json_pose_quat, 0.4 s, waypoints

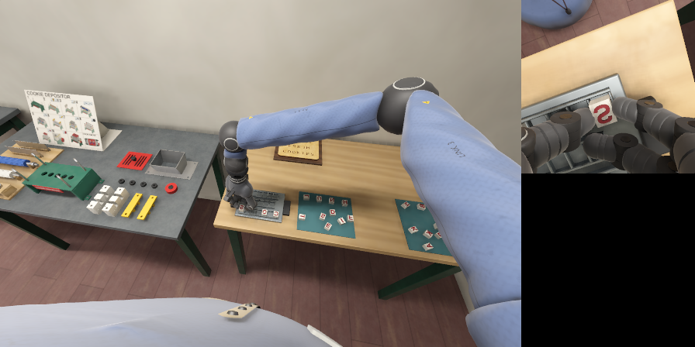R 537 260 42, 0 0 -100, 23 97 0, 2, tips 0 -24 177, 15 12 177, -15 -11 160. Base. Camera 130 27 801, 60 22 -77, 34 -94 0
{"arm": {"position": [0.537, 0.260, 0.042], "rotation": [0.002, -0.118, -0.993, -0.001], "gripper": 0.002, "thumb": [0.000, -0.024, 0.177], "index": [0.015, 0.012, 0.177], "middle": [-0.015, -0.011, 0.160]}, "base": [0.000, 0.000, 0.000]}

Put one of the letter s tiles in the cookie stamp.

{"arm": {"position": [0.536, 0.259, 0.036], "rotation": [0.001, -0.118, -0.993, -0.002], "gripper": 0.000, "thumb": [0.000, -0.021, 0.176], "index": [0.015, 0.009, 0.176]}}
